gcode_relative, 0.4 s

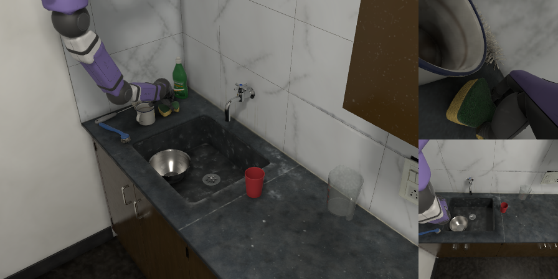R 492 305 866, 42 -6 -91, 16 99 1, 13, tips 16 24 120, 23 52 120, 6 51 120, -9 30 74, -17 31 66. Base. Camera -428 -1358 2039, 46 67 -59, 81 -58 -3

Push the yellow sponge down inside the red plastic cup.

G91 G1 X0.8 Y-12.6 Z39.5 A3.5 B-1.3 C-5.2 S0.0
M100 (thumb) 1.1 4.4 -3.5
M100 (index) -3.1 -3.9 -3.5
M100 (middle) -1.1 -6.8 -2.1
M100 (ring) 0.2 -1.1 -3.8
M100 (little) -0.6 -1.6 -5.2
